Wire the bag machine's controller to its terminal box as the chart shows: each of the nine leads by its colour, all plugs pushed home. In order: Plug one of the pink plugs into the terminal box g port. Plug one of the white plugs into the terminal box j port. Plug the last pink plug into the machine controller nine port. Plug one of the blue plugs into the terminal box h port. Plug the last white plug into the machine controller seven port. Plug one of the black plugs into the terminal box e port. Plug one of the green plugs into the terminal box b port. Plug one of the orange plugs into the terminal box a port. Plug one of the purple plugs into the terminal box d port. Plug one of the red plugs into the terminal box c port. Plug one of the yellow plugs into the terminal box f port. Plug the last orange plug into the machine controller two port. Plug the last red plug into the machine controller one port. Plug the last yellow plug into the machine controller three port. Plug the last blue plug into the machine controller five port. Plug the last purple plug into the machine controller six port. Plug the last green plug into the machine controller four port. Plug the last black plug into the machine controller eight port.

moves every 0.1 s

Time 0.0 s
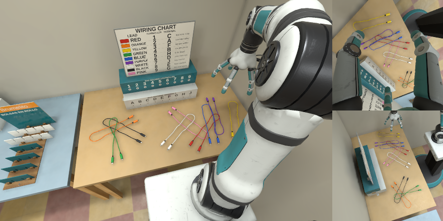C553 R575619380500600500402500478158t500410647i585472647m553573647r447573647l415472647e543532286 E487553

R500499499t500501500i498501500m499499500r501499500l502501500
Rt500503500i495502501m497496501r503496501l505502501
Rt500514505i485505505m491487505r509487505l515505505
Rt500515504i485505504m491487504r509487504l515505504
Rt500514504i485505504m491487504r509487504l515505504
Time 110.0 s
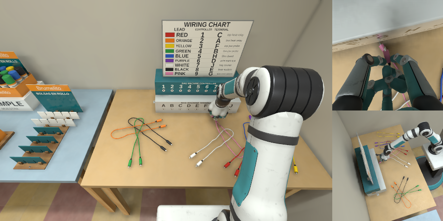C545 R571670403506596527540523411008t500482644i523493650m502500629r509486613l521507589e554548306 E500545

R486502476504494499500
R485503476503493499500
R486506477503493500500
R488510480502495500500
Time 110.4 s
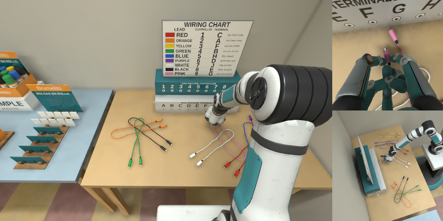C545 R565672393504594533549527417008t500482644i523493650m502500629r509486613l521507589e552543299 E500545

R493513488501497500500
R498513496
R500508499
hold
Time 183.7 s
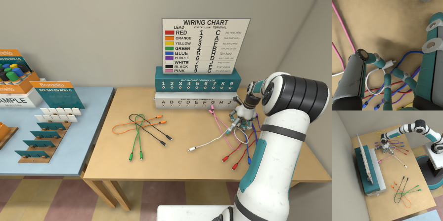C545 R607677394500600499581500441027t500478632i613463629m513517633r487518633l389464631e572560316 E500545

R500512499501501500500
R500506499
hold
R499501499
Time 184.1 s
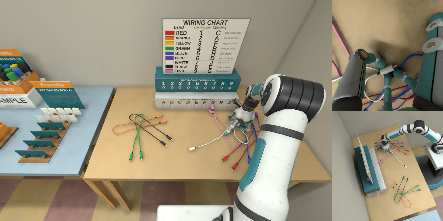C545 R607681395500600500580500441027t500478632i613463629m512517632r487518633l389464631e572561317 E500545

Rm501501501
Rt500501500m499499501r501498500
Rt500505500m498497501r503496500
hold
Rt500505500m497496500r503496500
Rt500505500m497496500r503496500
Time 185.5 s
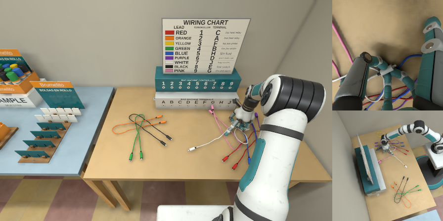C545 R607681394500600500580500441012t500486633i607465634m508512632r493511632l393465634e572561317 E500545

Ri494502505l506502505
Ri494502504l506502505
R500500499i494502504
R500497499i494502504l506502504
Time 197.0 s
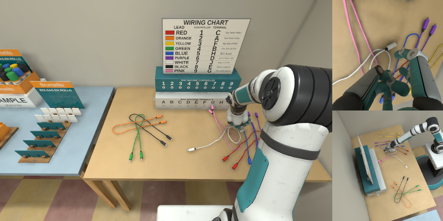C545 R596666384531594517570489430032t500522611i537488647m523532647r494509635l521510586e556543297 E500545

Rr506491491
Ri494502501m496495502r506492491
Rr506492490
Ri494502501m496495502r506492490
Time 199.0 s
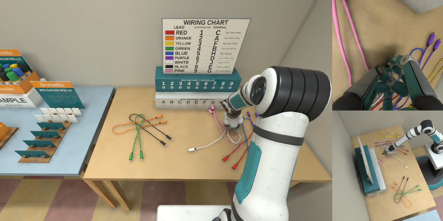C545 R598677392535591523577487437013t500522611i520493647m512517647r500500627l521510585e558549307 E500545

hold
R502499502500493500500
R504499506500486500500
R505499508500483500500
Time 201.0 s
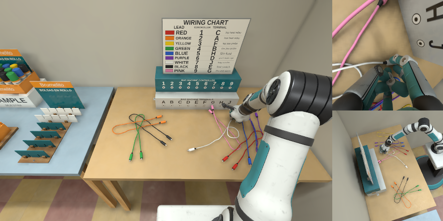C545 R603675405506590542598487513014t500522611i519494648m514517648r501499627l521510585e568552308 E500545

R505472492498507500500
R509478484496514501500r506492489
R509487483495515502500i501500500r506492489
R507493487496512501500
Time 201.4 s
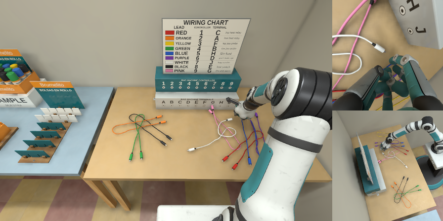C545 R606666400511593536599489498014t500522610i519494646m512517647r501499627l521510585e566548303 E500545

R505497492498507500500
hold
hold
hold
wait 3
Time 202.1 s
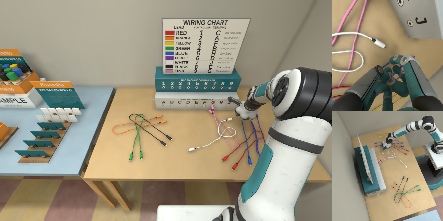C545 R608666398513593534599489492014t500522610i519494646m512517647r501499627l521510585e565547302 E500545

hold
R494499499500508500500
R487499498500517501500
R483499498500522500500
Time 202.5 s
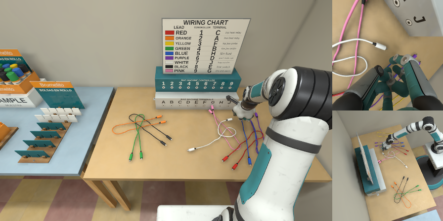C545 R604666398518593531596489475014t500522610i519494646m512517647r501499627l521510585e563547302 E500545

R483499497500524500500
R482499498500525500500
R481499498500527500500
R480499498500530500500
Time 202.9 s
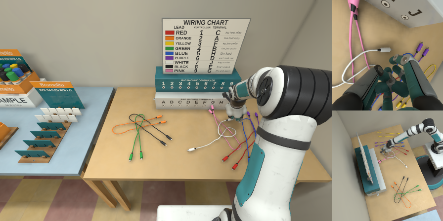C545 R596665397529593521579489440014t500522610i519494646m512517647r501499627l521510585e558547304 E500545

R480499498500530500500
R482500499500528500500
R486500499500523500500
R490499499500516500500
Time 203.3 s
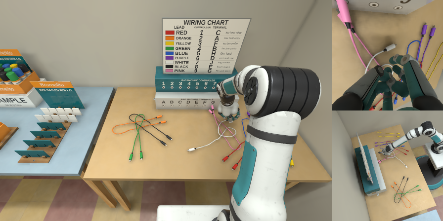C545 R589666396535593509551489415014t500523610i519494646m512516647r501499627l521510584e554549308 E500545

R494499499500509501500
hold
R501499499
hold
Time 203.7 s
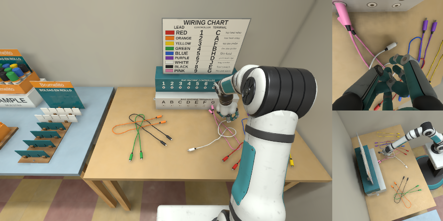C545 R588666396535594507547489412014t500522611i519494646m512516647r501498627l522510584e554550309 E500545

hold
hold
hold
R501507505
R501515512500499500500
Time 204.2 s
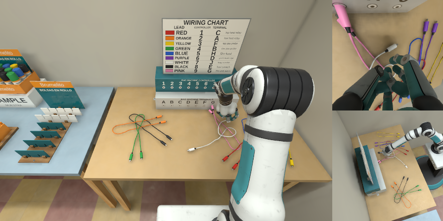C545 R589668398535594507547489412014t500523610i519494646m512516647r501499627l521510584e554550310 E500545

R501521515
R501522513
R501518506
R501512501501499500500
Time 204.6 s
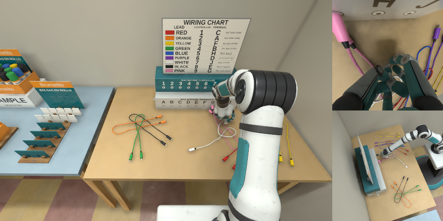C545 R589676403535594507548489413014t500522611i519494646m512516647r502498627l522510584e555557317 E500545

R500506499
hold
hold
hold
Ri494502500m496495500
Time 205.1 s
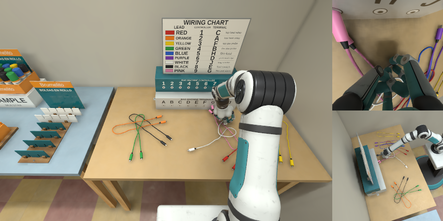C545 R589678403535593508548489413014t500523610i519494646m512516647r502499627l521510584e555557318 E500545

hold
Ri494502500m496495500
Ri494502500m496495499
Ri494503499m496492498
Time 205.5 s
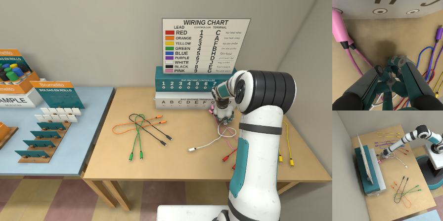C545 R589678403535593508548489413010t500522611i514495647m508513648r502498627l522510584e555557318 E500545

Ri494503499m496491497r505492489
Ri494505499m496489495
Ri494507498m497489494
Ri495509496m500491495r505492489
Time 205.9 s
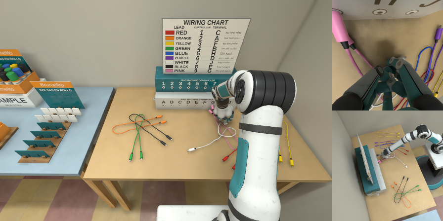C545 R589677403535593508548489413008t500523609i510494648m505509647r501498627l521510584e555557318 E500545

Ri497510496m504493497
hold
hold
hold
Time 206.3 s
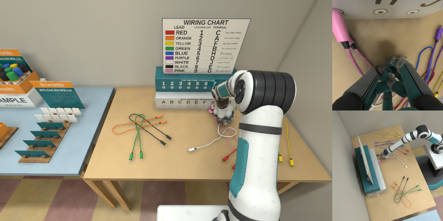C545 R589677403535593508548489413008t500523609i511495648m506510646r501498627l521510584e555557318 E500545

hold
R501501499
hold
hold
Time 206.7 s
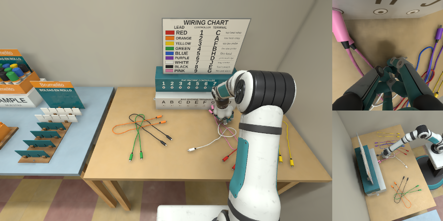C545 R589678403535593508548489413008t500523609i511495648m506510646r501498627l521510584e555557318 E500545

R501499499
R501496499
R501491499
R501486499
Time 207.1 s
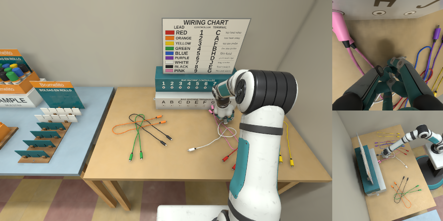C545 R589675403535593508548489413009t500523610i512496648m506510647r502498627l522510584e555556317 E500545

R501484499
R501484500
R500488500
R500492499
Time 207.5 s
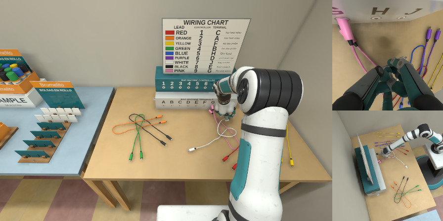C545 R589670403535593508548489413009t500523609i512496648m506510647r501498627l522510584e554554315 E500545

hold
R501498499
hold
hold
R500499499
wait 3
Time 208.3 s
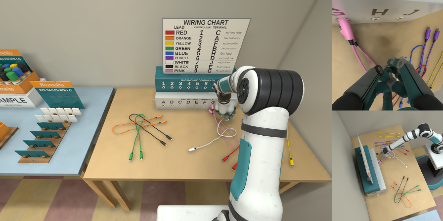C545 R589669403535593508548489413009t500523610i512496648m506510647r502498627l522510584e554554314 E500545

R503499498500492500500
R505498497500483500500
R507497495500475501500
R508497495499470501500
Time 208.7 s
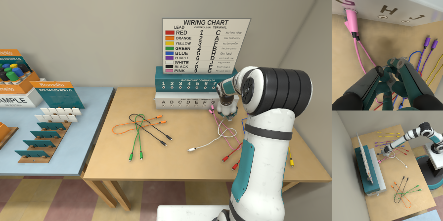C545 R590669402531594515567489427009t500523609i512496648m506510647r501498627l522510584e555551310 E500545

R510498495499469501500
R510498496499469501500
R510498497499470501500
R510497497499472501500
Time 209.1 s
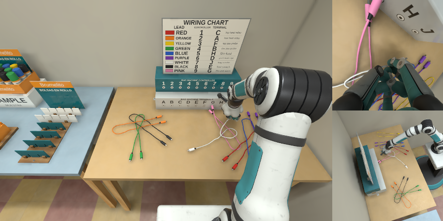C545 R594668401520594526593489465009t500523610i512496648m506510647r502498627l522510584e559548306 E500545

R510497498499472501500
R510498499499472501500
R510499501499472500500
R509501505499473500500
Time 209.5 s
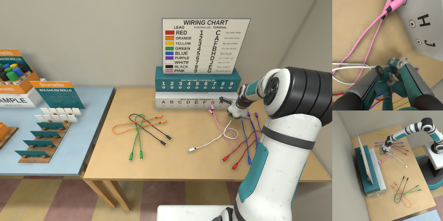C545 R598668401508595530599490506009t500523608i512496648m506510647r501498627l522510584e563549305 E500545

R508503510499476500500
R505505514500486500500
R502505515500495500500
R500503509
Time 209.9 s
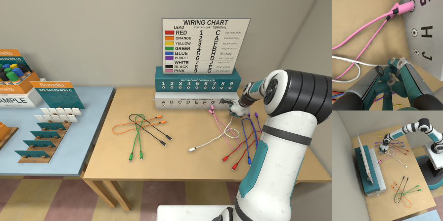C545 R600670407500595530595491528009t500523609i512496648m506510647r502498627l522510584e567553310 E500545

hold
hold
hold
hold
hold
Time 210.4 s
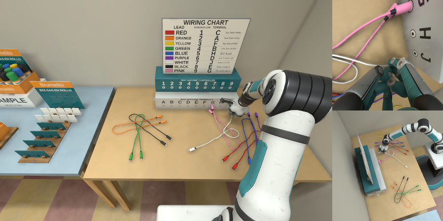C545 R600670408501595530595490528009t500523608i512496648m506510647r501498627l522510584e567554310 E500545

hold
R500498505498498500500
R500498512495497500500
R500498514495497500500
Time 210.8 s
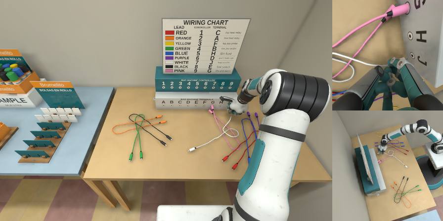C545 R600670411500597526594492532009t500523609i512496648m506510647r502498627l522510584e568556313 E500545

R500499512496498500500
R500498508
R500498504
R500499502
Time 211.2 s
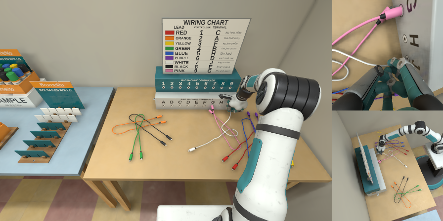C545 R600670414499597523594493533009t500523610i512496648m506510647r502498627l522510584e568559316 E500545

R500499502
R501498502
hold
R501498501503501500500
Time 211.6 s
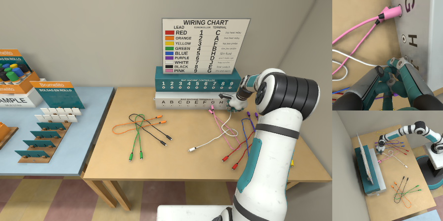C545 R600670415499597523594493533009t500523609i511496647m505510646r502498627l522510584e568560317 E500545

R500498502505502500500
R500499502505502500500i502501499m504500501
R500499502505502500500i504501500m507500502
R500499502505502500500i507502500m510500502
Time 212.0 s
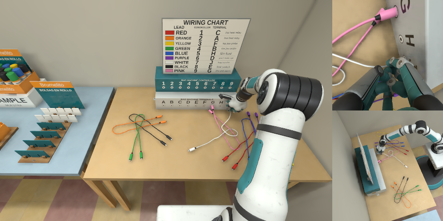C545 R600670416500595530595491529008t500523610i510494646m504510646r502498627l522510584e568558316 E500545

R501499501504502500500i509504501m513500503r505492489
Ri509507502m514501504
R500498502t500505490i508509503m515502504r506492489
hold
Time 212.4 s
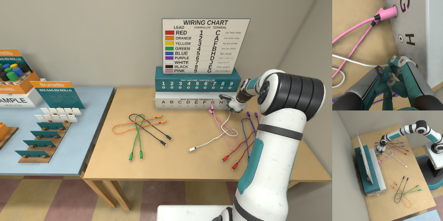C545 R600670416500595532596491528009t500523608i513494646m507510647r502498627l522510584e568558315 E500545

hold
hold
hold
hold
Rt500505491i506498500m504505500
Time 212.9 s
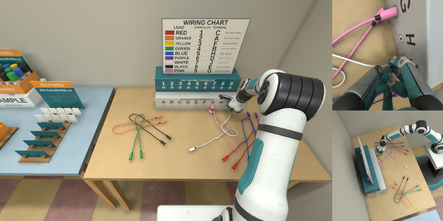C545 R600670416500595531596491528010t500523610i513495647m508511647r502498627l522510584e568558315 E500545

hold
hold
Ri507501500m505504500
Ri508504500m505504499
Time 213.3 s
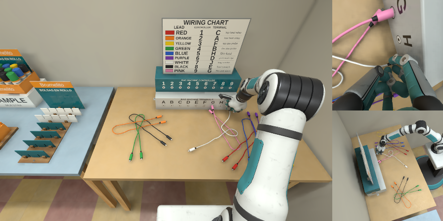C545 R600670417500595532596490528014t500523609i519493646m512515646r502498627l522510584e568558315 E500545

Rt500505490i508499501m505506500
Ri507498502m504505501
Ri505497502m502503501
Ri501498500
Ri499500499m500501500
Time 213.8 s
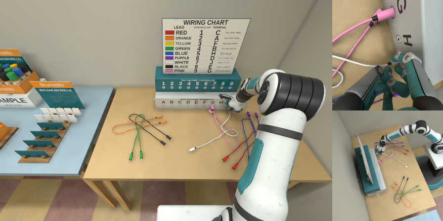C545 R600670416500595532596490528019t500523609i525491647m516520647r502498627l522510584e568558315 E500545

Rt500505491
Rt500505491
R500499498
R500499495
R500500491
R500503491r505492489
